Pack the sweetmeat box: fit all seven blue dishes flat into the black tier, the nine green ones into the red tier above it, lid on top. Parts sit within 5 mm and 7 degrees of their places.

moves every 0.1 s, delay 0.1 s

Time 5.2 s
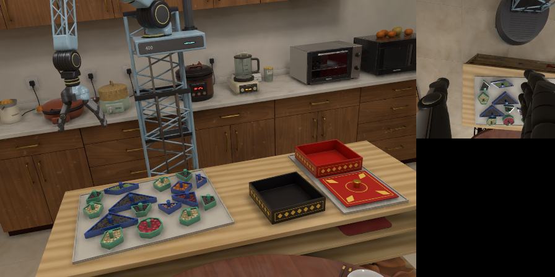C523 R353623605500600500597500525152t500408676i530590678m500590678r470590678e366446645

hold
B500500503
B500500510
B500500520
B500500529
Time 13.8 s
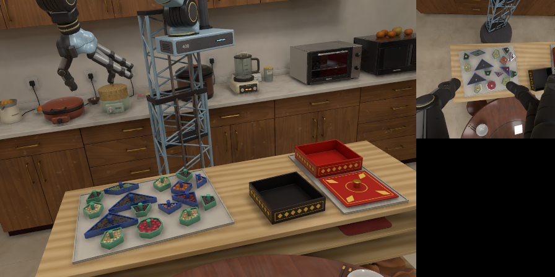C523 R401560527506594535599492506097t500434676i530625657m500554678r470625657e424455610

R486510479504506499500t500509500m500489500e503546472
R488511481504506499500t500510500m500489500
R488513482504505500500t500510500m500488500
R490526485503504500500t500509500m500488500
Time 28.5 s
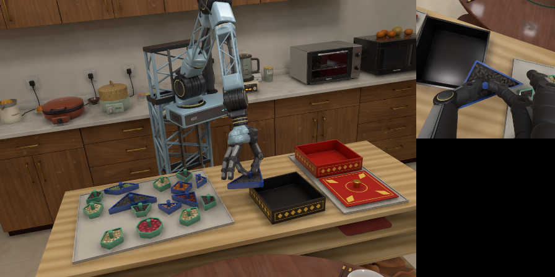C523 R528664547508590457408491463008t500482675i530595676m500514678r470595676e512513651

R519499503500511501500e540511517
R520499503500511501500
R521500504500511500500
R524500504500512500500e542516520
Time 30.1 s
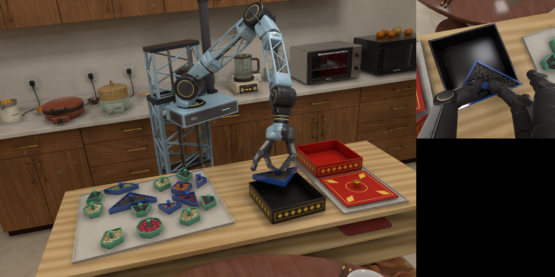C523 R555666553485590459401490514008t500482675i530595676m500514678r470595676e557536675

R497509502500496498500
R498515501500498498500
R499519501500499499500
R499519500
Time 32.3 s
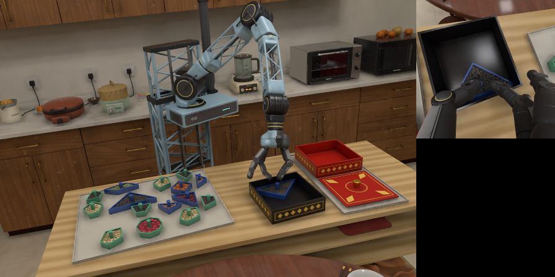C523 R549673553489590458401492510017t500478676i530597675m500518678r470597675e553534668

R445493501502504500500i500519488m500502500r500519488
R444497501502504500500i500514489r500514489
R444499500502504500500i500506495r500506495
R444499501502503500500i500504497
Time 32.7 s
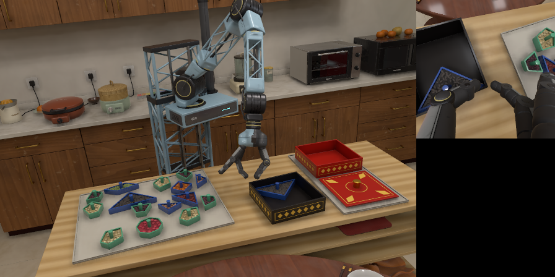C523 R525670553487591461401492515020t500477676i530616664m500521678r470616664e541526662

R444499501502503501500r500505496
R443499501502504501500i500505496r500505496
R444500501502504500500i500505495r500505496
R444500500502504500500i500505496r500504496
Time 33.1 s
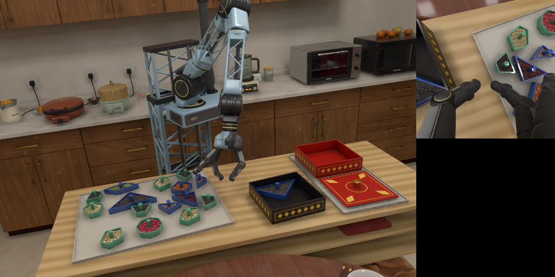C523 R501670552485592464402491520021t500477676i530621661m500521678r470621660e528521654

R443500501502504500500i500505496
R444499501501504500500
R443499501501503500500i500501498
R443500501502503500500i500501499
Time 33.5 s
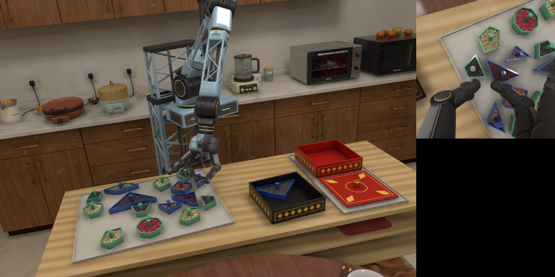C523 R476670552483593467404491525021t500477676i530624658m500521678r470624657e513517645

R443500500502504500500i500502498
R444499500502504500500i500504496
R444499501502504500500e463498487
R444500501502504500500e462499488
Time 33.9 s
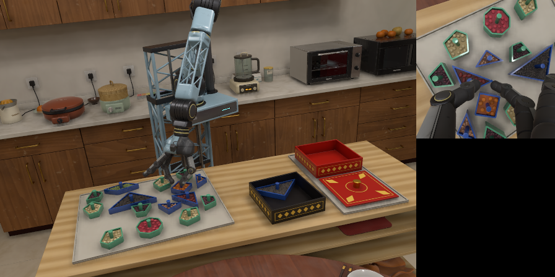C523 R452670551481594471405490529021t500477676i530622659m500521678r470624657e498516638

R443500501501503500500e464501488
R443500501501503500500e467503489
R444500501502504500500e467504489
R447503500502504500500e468506488
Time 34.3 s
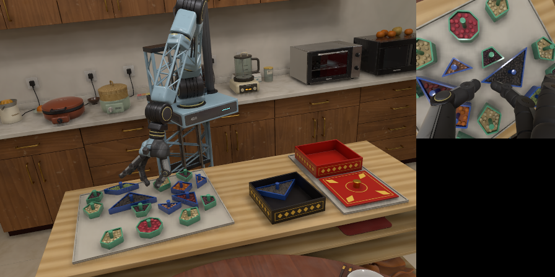C523 R427670551480594474407490534021t500477676i530622660m500521678r470624657e482516632

R452507501501503500500e470508487
R464511501500502500500
R477513501500501500500
R490509500
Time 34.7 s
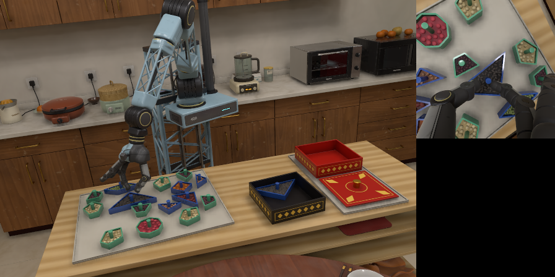C523 R409674551480595476408489537021t500477676i530622660m500521678r470624657e469519627

hold
hold
hold
R499506501500501500500
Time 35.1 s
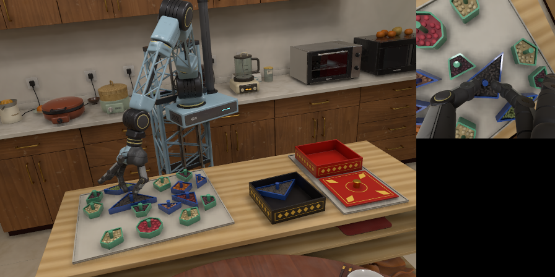C523 R407676551479595476408489538021t500477676i530622660m500521678r470624657e467520625

R499513502
R499516502
R500513501
R500507500
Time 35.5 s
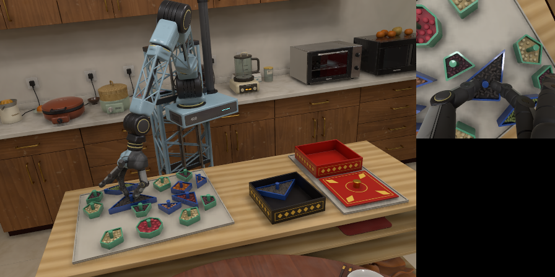C523 R407681551479595477408489538021t500477676i530622660m500521678r470624657e465523623

hold
R500500500
Rt500501500i500503497m500499500
Rt500505500m500496500
hold
Rt500505500m500496500
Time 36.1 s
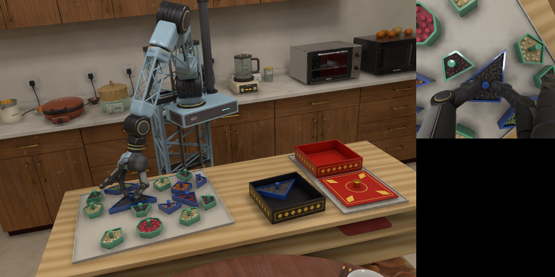C523 R407682551479595477408489538018t500478676i530621660m500520678r470624657e464523622

Rt500505500m500496500
Rt500499500m500496500
Rt500501500m500499500
Rt500504498i500503498m500495498r500498502
Rt500509497i500499501m500490496r500494505
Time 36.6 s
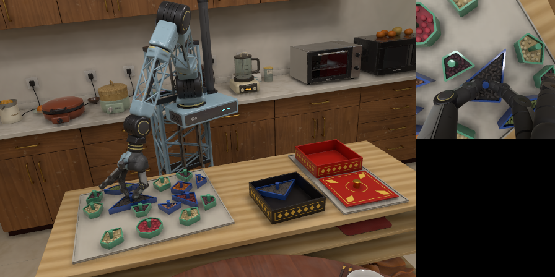C523 R407682551479595477408489538011t500481676i530621660m500516678r470624657e464523622

Rt500511496i500494505m500487494r500493506
Ri500492506r500492506
Ri500491507m500486494r500492506
Ri500493505m500487495r500492506
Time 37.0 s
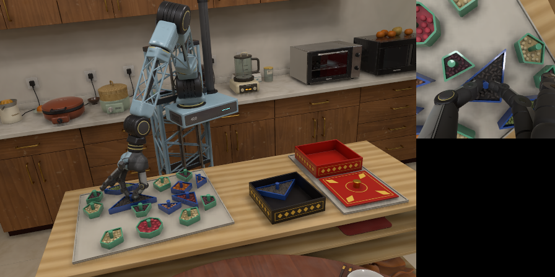C523 R407682551479595477408489538008t500483676i530615665m500515677r470617663e464523622

Ri500492505r500492505
Rr500492505
R500498500i500494504r500492505
R500488500i500493504r500492505
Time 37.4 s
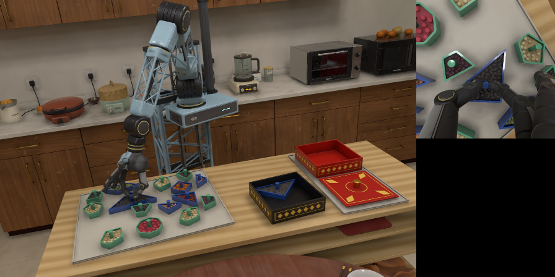C523 R407682551479595477408489538008t500483676i530607671m500515677r470607670e464523622

R502476500r500492505
R512467500500497500500i500497501r500493503
R524464498500494500500i500498501
R538470496500490500500i500497501r500497501
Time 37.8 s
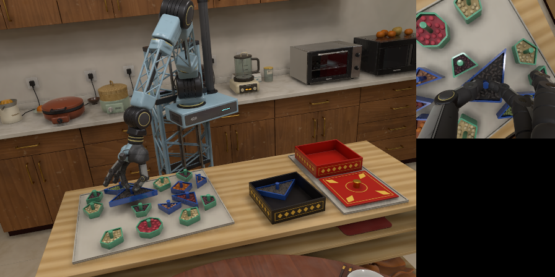C523 R410672551480595476407490536008t500483676i530601674m500515678r470597675e468519627

R550480496501487500500i500496502r500498501
R554489496501486500500
R555493495500486500500i500497501
R555495495500486500500
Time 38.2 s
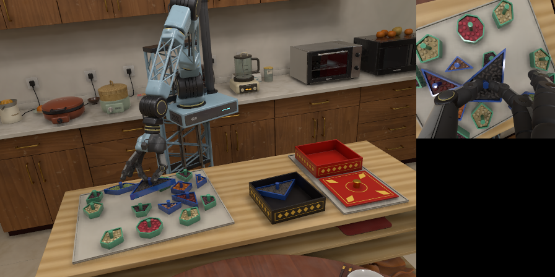C523 R432664550485595473402489518008t500483676i530597676m500515678r470595676e477512636

R556498495500485500500
R556499495500485500500
R555498495500486499500
R556499495500486499500
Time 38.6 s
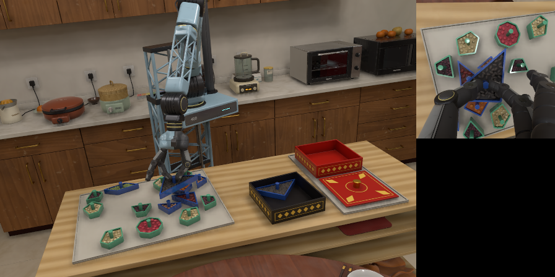C523 R456663548491595470401489496008t500483676i530595676m500515678r470595676e484510641

R556499495500485499500
R555499495500485500500
R555499495500485500500
R556500495500486499500
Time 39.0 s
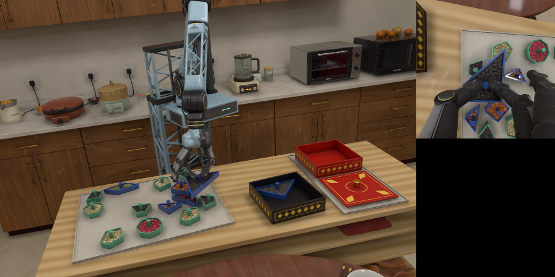C523 R480663547497595469404489474008t500483676i530595676m500515678r470595676e489510644

R556499495500486499500
R555498495500485499500
R556499495500485499500
R555499495500486500500
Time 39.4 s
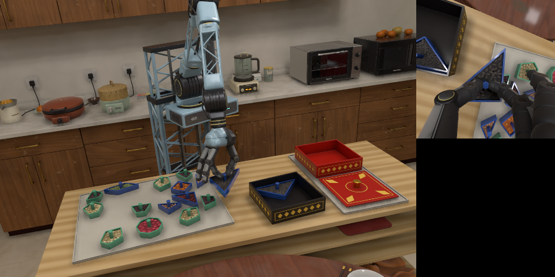C523 R505663545504595469412489454008t500483676i530595676m500515678r470595676e495511644

R555499495500486500500
R556499495499485499500
R554499494499485499500
R554499495500485499500
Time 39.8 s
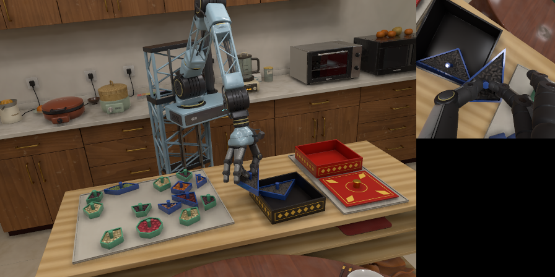C523 R529663544511595471424489436008t500483676i530595676m500515678r470595676e502514642

R556499495500486499500
R555498494500486499500
R555499495500486499500e510512489
R552500495499486499500e510513488
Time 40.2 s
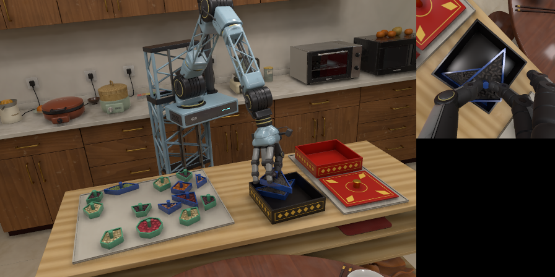C523 R553663542517595474440489421008t500483676i530595676m500515678r470595676e508519639

R547501495499487500500e511514489
R537503496500490500500e510513489
R526506498500494499500
R512504499
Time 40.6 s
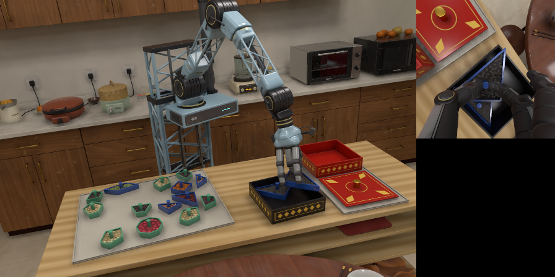C523 R572665541521595478454489412008t500483676i530595676m500515678r470595676e513525635

R503501501500499499500
hold
hold
R499505501500500499500
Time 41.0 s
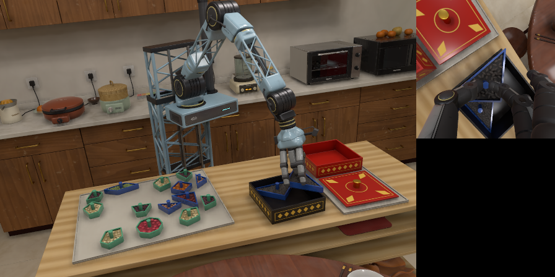C523 R574666541522595478456490411008t500483676i530595676m500515678r470595676e514526633

R499512502500501498500
R499518502
R499519501
R500518501
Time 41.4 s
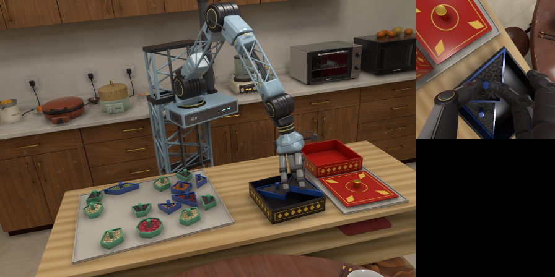C523 R574672542523595478455490411008t500483676i530595676m500515678r470595676e514528631

R500515500
R500513500
R500512501
R499512501
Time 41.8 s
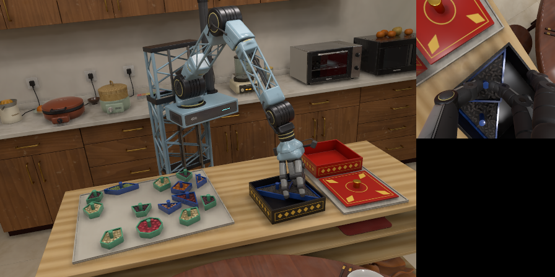C523 R574679542523595478455490411008t500483676i530595676m500515678r470595676e515532628

R499510500
R500506500
hold
hold
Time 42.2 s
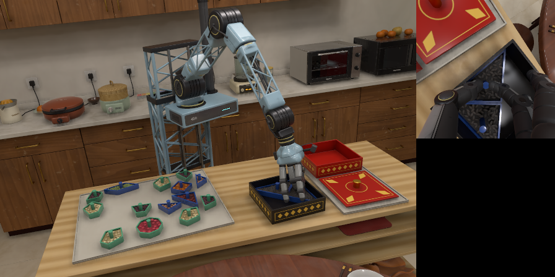C523 R574682542523595478455490411008t500483676i530595676m500515678r470595676e516534626

hold
Rt500505498m500493497
Rt500501500m500499500
R500498500t500499500m500501500
R500495500t500499500
R500487500t500499500m500501500
R497479500t500499500
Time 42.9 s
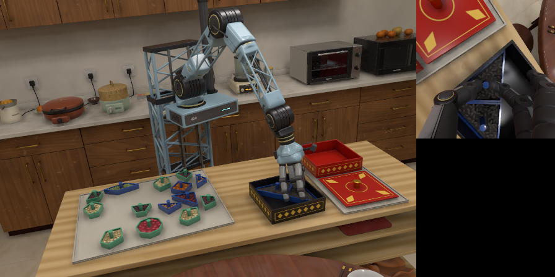C523 R574681542523595478455490411012t500482676i530595676m500517678r470595676e516533626

R485477501501500502500t500495500i500504498m500503500r500504498
R471480502502501503500i500515492m500503500r500516491
R460487503503501504500i500517491m500503500r500520489
R452493503504501505500i500516490r500520488
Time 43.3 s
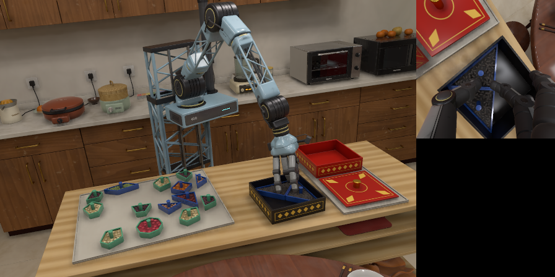C523 R565672542520596479454490412018t500478676i530604672m500519678r470604672e512527631

R449496503504501506500i500516489r500515489
R449498504504501506500i500512490r500509492
R449498504504501506500i500509493r500506495
R448499504504502506500r500504497
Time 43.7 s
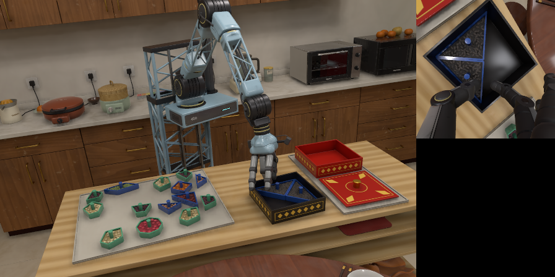C523 R543670543512598484454491412020t500477676i530621660m500520678r470622660e505523632

R449500504504502506500i500502498
R449500504504501505500
R449500503504501505500r500501499
R448500504504501506500i500504496
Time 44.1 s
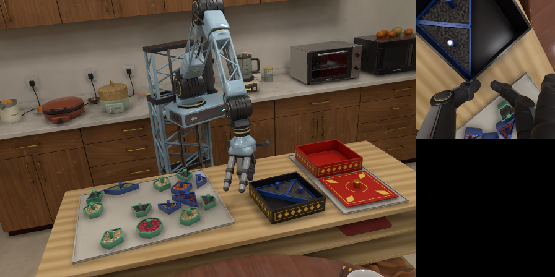C523 R521670544505599489452492413020t500477676i530621660m500520678r470623658e499520632

R449500504504502506500i500505496
R450499504504502506500
R449500503504501506500i500504496
R450500504504501506500i500501499
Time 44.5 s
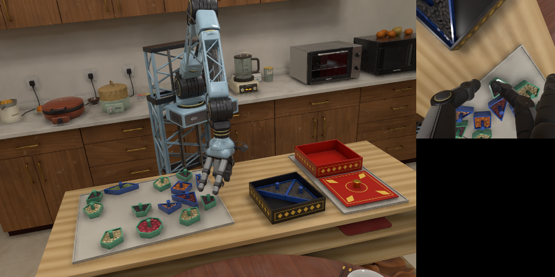C523 R498670545496600494451493413020t500477676i530624658m500521678r470623658e494519631

R449501504504501506500
R449502504504501505500
R452504504504502505500
R458507503503501505500
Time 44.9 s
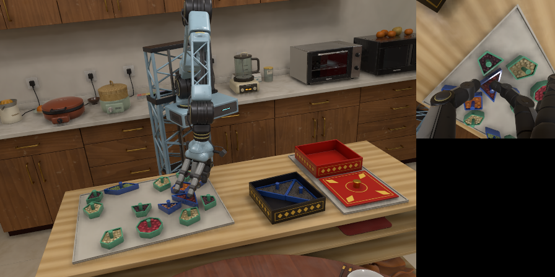C523 R476671546489599499450494414020t500477676i530625657m500521678r470623658e488520629

R470511502502501504500
R482513502
R492509501501500501500
hold
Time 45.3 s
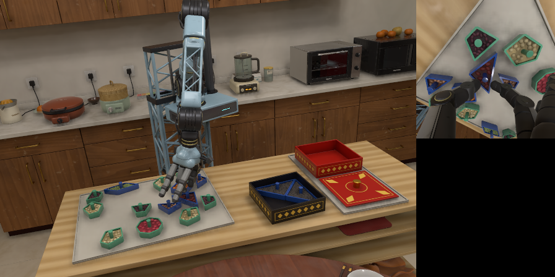C523 R464675547485599502449494414020t500477676i530625657m500521678r470623658e486523625

R500500500500500501500
hold
R500501500
R500506500
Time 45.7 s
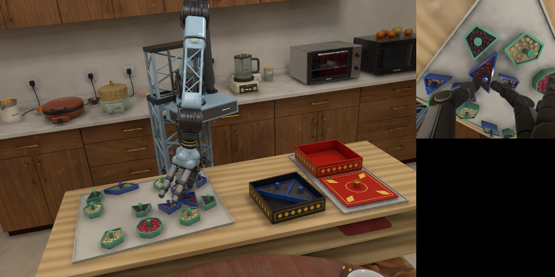C523 R464676547484599503449494414020t500477676i530625657m500521678r470623658e486523624

R499513501
R499516501
R500514501
R500508500
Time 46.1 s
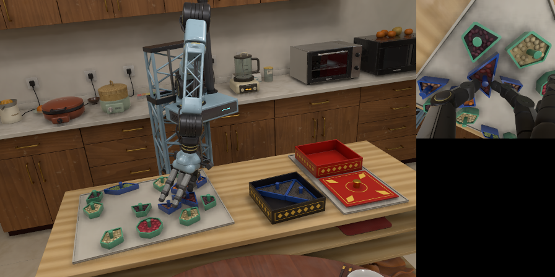C523 R464681547484599503449494414020t500477676i530625657m500521678r470623658e487526622

hold
R500500500
Rt500502500m500498500
Rt500505500m500495500
hold
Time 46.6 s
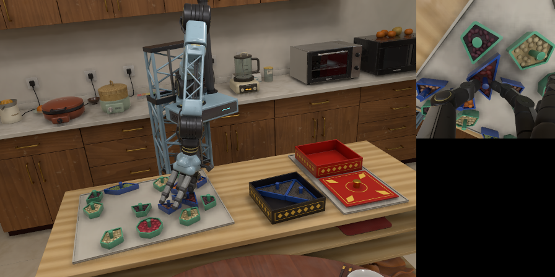C523 R464682547484599503449494414019t500478676i530625657m500520678r470623658e487527621

Rt500505500m500495500
Rt500505500m500495500
Rt500501499m500498499
Rt500503498i500498502m500494497r500500499
Rt500506497i500494505m500489495r500496503
Rt500508497i500493506m500487495r500492506
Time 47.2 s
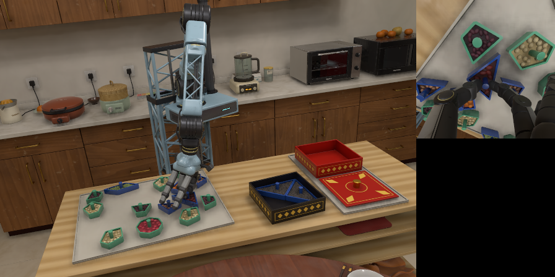C523 R464682547484599503449494414011t500482676i530624657m500516678r470623659e487527621

Rt500508497i500493506r500492506
Ri500492506r500495504
Rt500508497i500492506r500498501
Ri500492506
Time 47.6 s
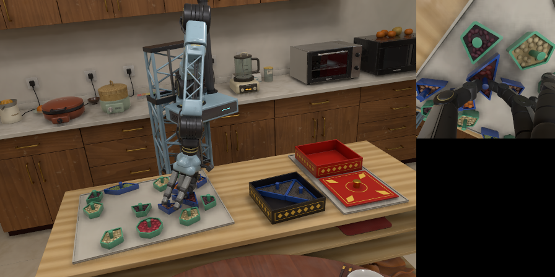C523 R464682547484599503449494414009t500482675i530616664m500514678r470609670e487527621

R500498500i500492505r500500499
R500488500
R501477500499499501500i500497502r500504497
R505470498499494500500i500496502r500505497
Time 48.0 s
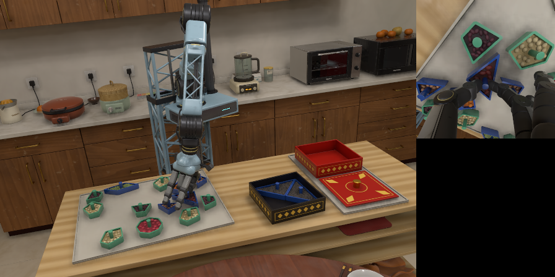C523 R464681547484599503449494414009t500482675i530606671m500514678r470603673e487526622

R511471496500488500500
R514478494501484500500i500498501
R517486494501482500500i500497501
R517491493500481500500e495495506
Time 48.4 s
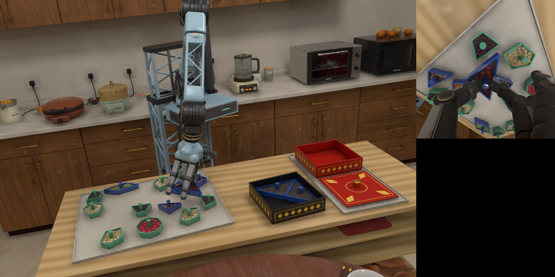C523 R468669546484599499463493407009t500482675i530602673m500514678r470607671e486520628

R517493493500481500500e495496504
R517493493500481500500i500496502
R517494493500481500500i500495502
R517496494500481500500
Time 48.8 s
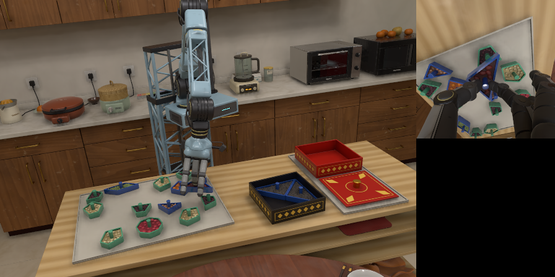C523 R476666543484599495491494401009t500482675i530599674m500514678r470608670e485518630

R517497493500480500500
R517497493500480499500
R517497493500481499500
R516497494499482500500
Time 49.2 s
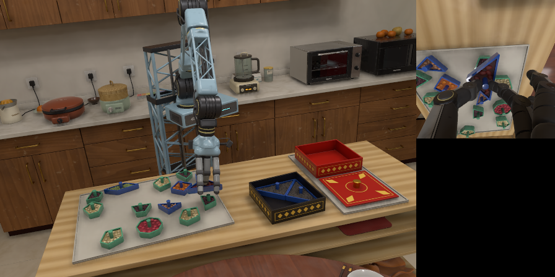C523 R483665540486599491521494402009t500482675i530595676m500514678r470608670e483517630

R517498494499481500500
R517499494500481500500
R516499493500481500500
R517499493500481499500
